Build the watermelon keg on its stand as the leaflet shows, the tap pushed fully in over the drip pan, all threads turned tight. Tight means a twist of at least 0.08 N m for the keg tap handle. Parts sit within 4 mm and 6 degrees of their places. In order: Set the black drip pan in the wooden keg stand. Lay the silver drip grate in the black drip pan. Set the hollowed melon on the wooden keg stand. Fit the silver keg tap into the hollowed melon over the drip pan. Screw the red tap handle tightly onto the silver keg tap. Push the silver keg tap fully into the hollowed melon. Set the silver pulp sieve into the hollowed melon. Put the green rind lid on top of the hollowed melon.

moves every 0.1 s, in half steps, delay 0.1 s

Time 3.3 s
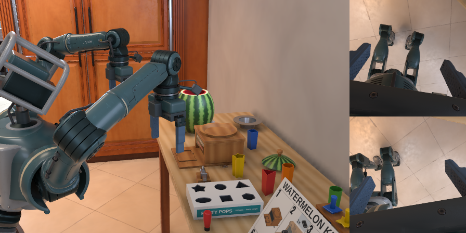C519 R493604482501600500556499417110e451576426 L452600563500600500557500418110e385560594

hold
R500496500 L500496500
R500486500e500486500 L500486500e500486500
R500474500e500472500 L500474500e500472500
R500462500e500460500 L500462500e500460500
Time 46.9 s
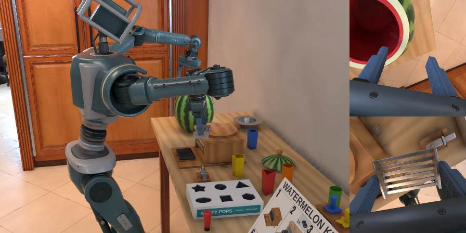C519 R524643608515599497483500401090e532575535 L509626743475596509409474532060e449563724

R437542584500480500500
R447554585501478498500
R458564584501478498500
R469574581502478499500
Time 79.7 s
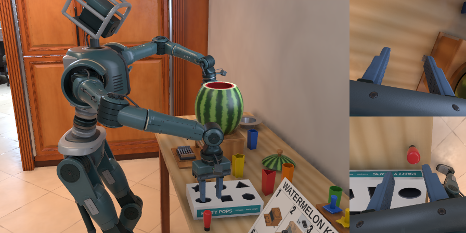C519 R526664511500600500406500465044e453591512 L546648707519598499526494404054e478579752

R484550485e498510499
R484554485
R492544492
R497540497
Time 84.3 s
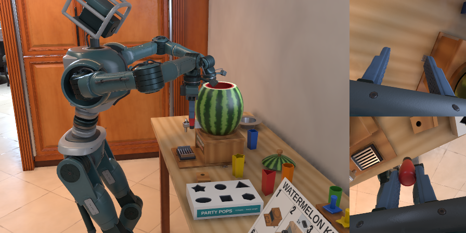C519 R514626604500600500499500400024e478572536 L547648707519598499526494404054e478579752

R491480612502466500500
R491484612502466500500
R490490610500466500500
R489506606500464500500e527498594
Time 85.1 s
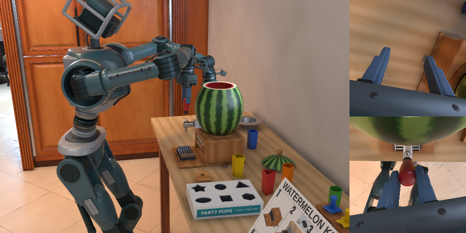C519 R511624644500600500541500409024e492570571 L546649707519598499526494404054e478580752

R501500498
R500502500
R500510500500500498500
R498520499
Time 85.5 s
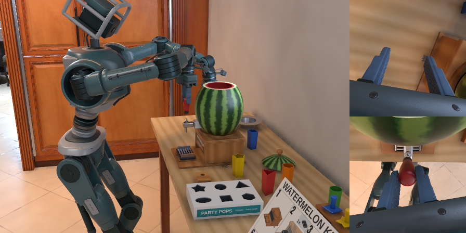C519 R511624644500600501541501409024e492570571 L546648707519598499526494404054e478580752

R497524497499500496500
R499524496
R500514498
hold
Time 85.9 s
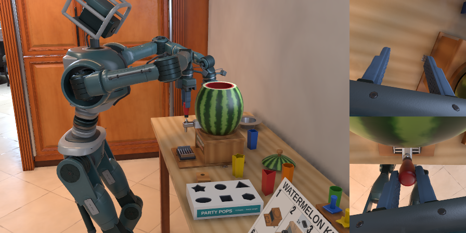C519 R511629643502600500541499409024e492572570 L546648707519598499526494404054e478580752

R500500500
hold
R500502500
R500506500
R500512500
R500514500
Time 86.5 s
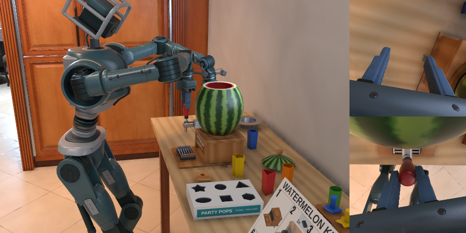C519 R511630643502600500541499409024e492572570 L546648707519598499526494404054e478580752

R500512500
R498508500
hold
hold
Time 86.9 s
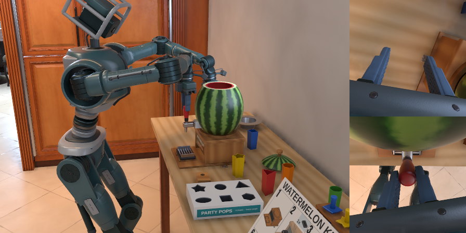C519 R511632643502600500541499409024e492574570 L546648707519598499526494404054e478580752

R500500500
hold
R500502500
R500504500
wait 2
R500504500500542500500
R500504500502586501500
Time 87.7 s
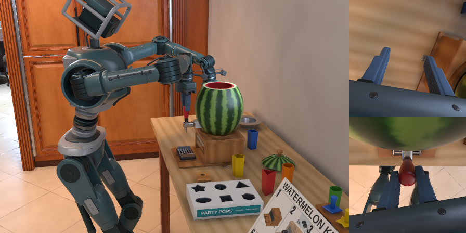C519 R510633643503600500539499408024e492574570 L546648707519598499526494404054e478580752

R500504500502606501500
R500504500502608501500
R501504498500610500500
R501504498500610500500e497482505
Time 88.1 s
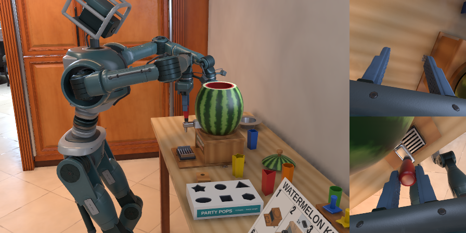C519 R510633643502600501467501406024e492572571 L546648707519598499526494404054e478580752

R501504498500610500500
R501504498500610502500
R501504496500610502500
R501504496499610502500
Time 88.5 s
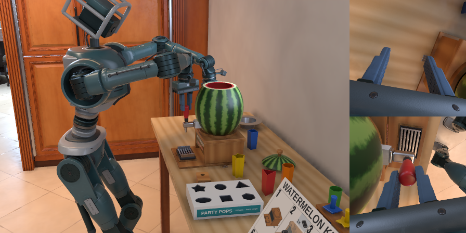C519 R511633644502600501407503464024e491569571 L546648707519598499526494404054e478579752

R499504496499612502500e494478508
R499504496500610502500
R499504496500610500500
R499504496499610502500
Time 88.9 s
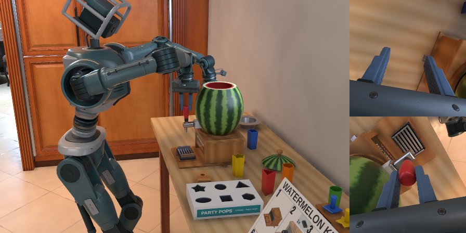C519 R511633644502600501405502531024e490565572 L546649707519598499526494404054e478580752

R499504496499610502500
R499504496500612502500
R499504496500612500500e492474510
R499504496500610500500
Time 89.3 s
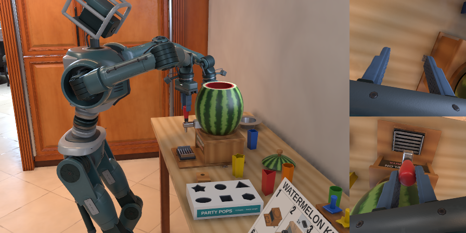C519 R511633644502600501454500589024e489562573 L546648707519598499526494404054e478580752

R499504496498610500500
R499502496499610502500
R499502496499610502500
R499502496500610500500
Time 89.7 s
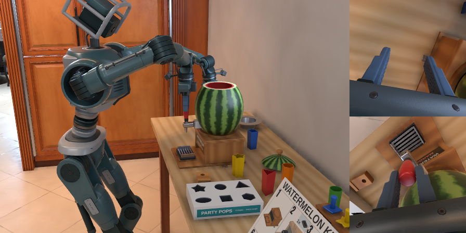C519 R511633644502600502529498596024e487557574 L546648707519598499526494404054e478579752

R499502496498610500500e484468520
R499502496499608502500
R501502496499608502500
R501502496499600502500
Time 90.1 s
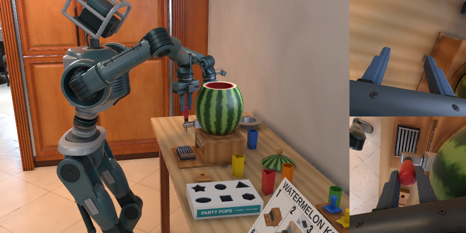C519 R510633644502600502588497547024e485551577 L546648707519598499526494404054e478579752

R501502498498566500500
hold
hold
hold
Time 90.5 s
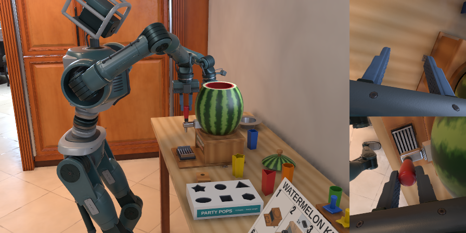C519 R510633643502600501599498510024e482547580 L546648707519598499526494404054e478579752

R500502498500500500510
hold
R500502500
hold
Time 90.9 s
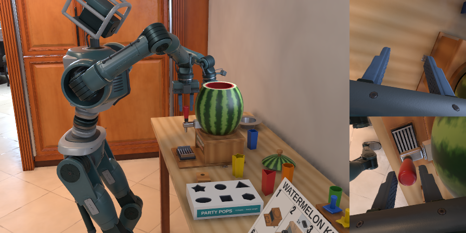C519 R510633643502600501599498510034e482547580 L547648707519598499526494404054e478579752

R500500502498474500500
R500500500498430500500
R500500500498398500500
R500500500500386500500
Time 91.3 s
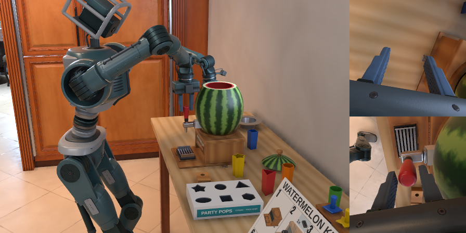C519 R510633643502600500592498540034e484549579 L546648707519598499526494404054e478579752

R500500502500384500500
R500500500498384500500
R500500500498384499500
R498500500498386499500e508520492
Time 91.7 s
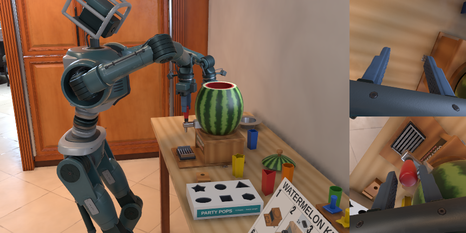C519 R511633643502600500533499594034e487556575 L546648707519598499526494404054e478579752

R498500500498384500500
R500500500498384500500
R502500501500384500500
R500500502500384500500
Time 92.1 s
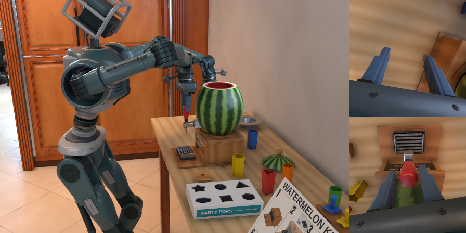C519 R511633643502600500453501588034e489561573 L546648707519598499526494404054e478579752

R500500500498384500500e505516497
R500500500498384499500
R500500500498386499500
R498500500498386500500
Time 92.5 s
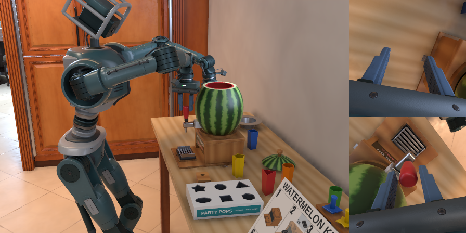C519 R511633643502600500403502525034e490565572 L546648707519598499526494404054e478579752

R500500500498384500500
R500500500498384500500
R500500500498384500500
R500500500498384500500e502508500
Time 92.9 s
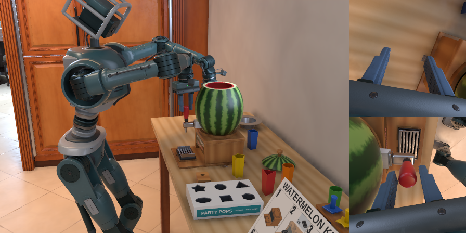C519 R510633643502600500416501446034e491569571 L546648707519598499526494404054e478579752

R500500500500384500500
R500500502500386500500
R500500500498386499500
R500500500498384499500
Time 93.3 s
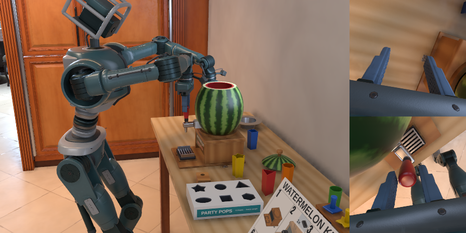C519 R511633643502600500483501402034e492572570 L546648707519598499526494404054e478579752

R498500500498384500500
R500500500498386500500
R502500500498386499500
R500500500498384499500e500502500
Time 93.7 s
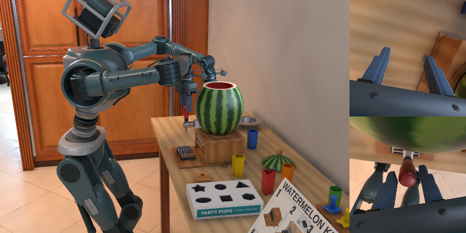C519 R511633643502600500561499421034e493575570 L546648707519598499526494404054e478579752

R500500502498410500500
R500500502500454500500
R500500500500486500500
hold
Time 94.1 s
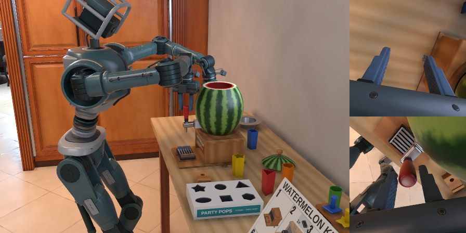C519 R511633643502600500592498461034e493576570 L546648707519598499526494404054e478580752

R500500500500500500495
hold
R500500500500502500495
hold
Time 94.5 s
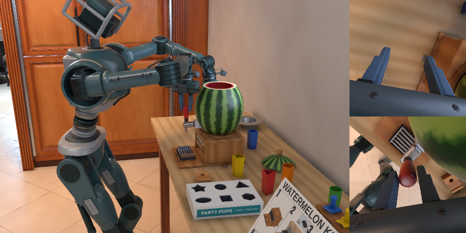C519 R511633643502600500592498461026e493576570 L546648707519598499526494404054e478580752

R500500500500500500495
hold
R500500500500500500495
hold
R500500500500524500500
R500500500500568500500
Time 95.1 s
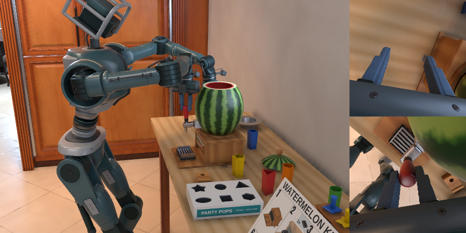C519 R511633643502600500592498461024e493576570 L546648707519598499526494404054e478580752

R500500500502602500500
R500500498502616500500
R500500498502616500500
R500500498500616502500
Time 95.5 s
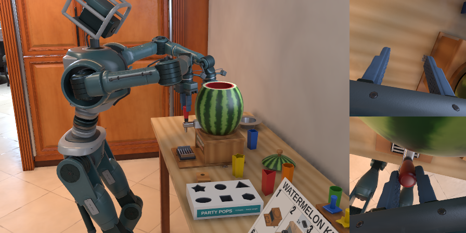C519 R511633643503600501552499415024e493575570 L546648707519598499526494404054e478580752

R500500498500616502500
R500500498500616500500e497480505
R500500498500616500500
R500500498500614500500
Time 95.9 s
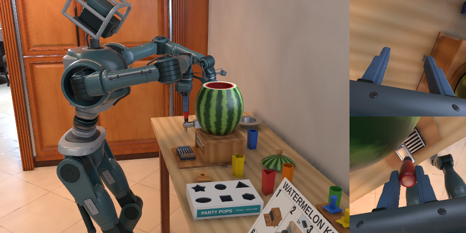C519 R511633643502600501473501404024e492573570 L546648707519598499526494404054e478579752

R500500498500614502500
R500500498500616502500
R500500498500618502500e494476510
R500500498500618502500
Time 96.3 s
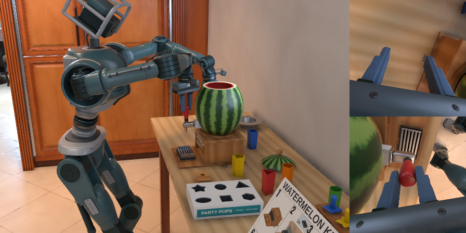C519 R511633644502600501411503454024e492570571 L546648707519598499526494404054e478579752

R500500498500616502500
R500500498500614502500
R500500498500616502500
R500500498500616502500
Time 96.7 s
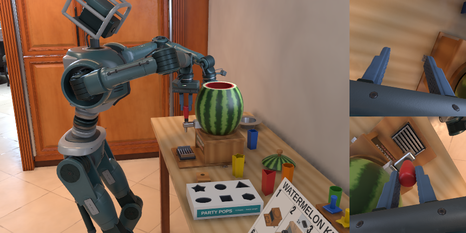C519 R511633644502600501406502534024e490565572 L546648707519598499526494404054e478580752

R500500498500616502500
R500500498500616502500
R500500498500618502500e490470511
R500500498500616500500
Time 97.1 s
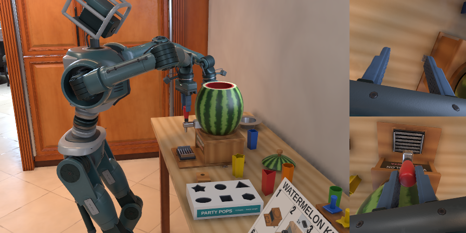C519 R511633643502600501461500592024e489562573 L546648707519598499526494404054e478580752

R500500498500616500500
R500500498500614500500
R500500498500618502500
R499500496500616502500
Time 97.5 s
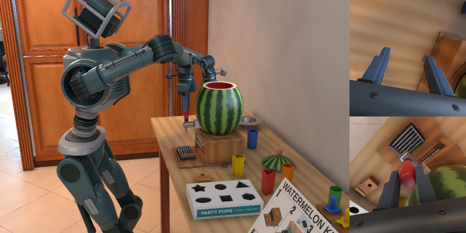C519 R511633644502600501542498591024e487556575 L546648707519598499526494404054e478579752

R499500496500616500500
R500500498498614500500
R500500498499592502500
R500500498499548502500
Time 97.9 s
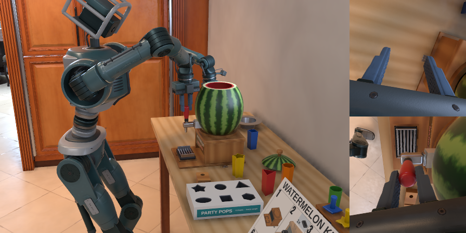C519 R511633644503600501595497531024e484550578 L546648707519598499526494404054e478579752

hold
hold
R500500498498500500510
hold
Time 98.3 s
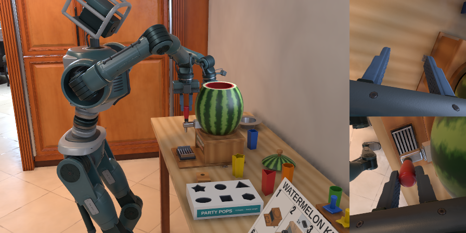C519 R511633644502600501599497510024e483549579 L546648707519598499526494404054e478579752

hold
R500500500
R500500500500492500500
R500500500500454500500
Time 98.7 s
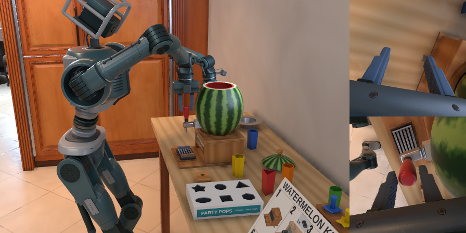C519 R511633643502600500599498510034e483548580 L546648707519598499526494404054e478579752

R498500500500412500500
R498500500498388500500
R500500502498384500500e512526489
R502500501498384500500
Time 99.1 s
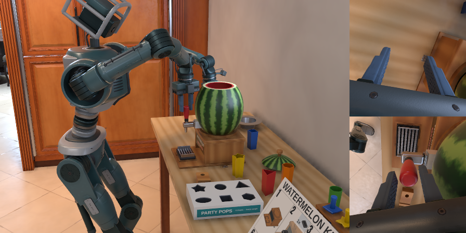C519 R510633643502600500582498558034e485553577 L546648707519598499526494404054e478579752

R500500500498386500500
R500500500500384498500
R500500500500384498500
R500500500498384500500
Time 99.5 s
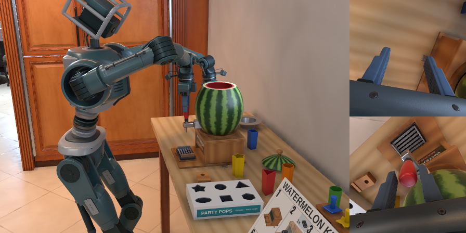C519 R511633643502600500513499599034e488558574 L546648707519598499526494404054e478580752

R500500502498384500500
R500500502498386500500e507518494
R500500500498384499500
R498500500498384499500
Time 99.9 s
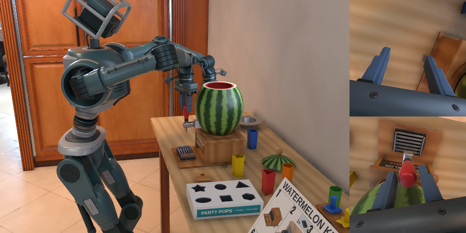C519 R511633643502600500436501577034e490563573 L546648707519598499526494404054e478579752

R498502500498384500500
R500500500498384500500
R502500500498386500500
R500500500498384500500e502514493
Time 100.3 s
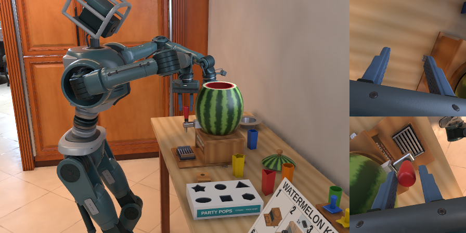C519 R510633643502600500400502505034e491568572 L546648707519598499526494404054e478579752

R500500500498384500500
R500500500498384500500
R500500500498384500500
R500500500500384500500e502508500
